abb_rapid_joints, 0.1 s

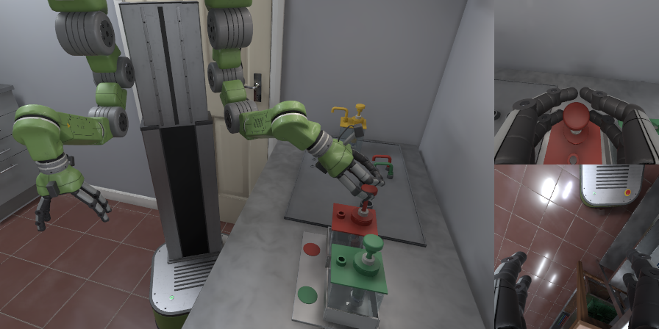R joints 13 -39 71 86 106 163 3, 373 -267 956, 0 0 -100, 0 100 0, 126, tips 18 -74 147, 18 74 147, -18 74 147, -18 -74 147. L joints 11 -22 66 70 109 94 -69, 536 453 1054, 35 75 -57, 91 -42 1, 2, tips 18 11 143, 18 -7 140, -18 -24 146, -18 24 146. Torso joints 766. Base. Camera 1026 46 1454, -84 18 -52, 21 98 -1
T_ROB_R: MoveAbsJ [13.4,-39.0,70.8,86.1,106.3,163.4,2.9], vmax, fine, tool0;
T_ROB_R: g_MoveTo 126.1;
T_ROB_R: Set_thumb [18.4,-73.8,146.7];
T_ROB_R: Set_index [18.4,73.7,146.7];
T_ROB_R: Set_middle [-18.4,73.7,146.7];
T_ROB_R: Set_ring [-18.4,-73.7,146.7];
T_ROB_L: MoveAbsJ [10.5,-21.8,66.5,70.3,108.6,94.1,-68.9], vmax, fine, tool0;
T_ROB_L: g_MoveTo 1.5;
T_ROB_L: Set_thumb [18.4,11.0,142.6];
T_ROB_L: Set_index [18.4,-6.6,140.4];
T_ROB_L: Set_middle [-18.4,-23.7,146.1];
T_ROB_L: Set_ring [-18.4,23.6,146.1];
Set_torso [765.7];
Set_base [0.0,0.0,0.0];

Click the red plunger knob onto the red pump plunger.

T_ROB_R: MoveAbsJ [13.3,-38.9,70.7,86.1,106.3,163.3,3.0], vmax, fine, tool0;
T_ROB_L: MoveAbsJ [10.3,-22.0,65.7,70.2,108.6,93.5,-67.8], vmax, fine, tool0;
T_ROB_L: Set_thumb [18.4,10.9,142.5];
T_ROB_L: Set_index [18.4,-6.7,140.3];
T_ROB_L: Set_middle [-18.4,-5.2,139.8];
T_ROB_L: Set_ring [-18.4,5.1,139.8];
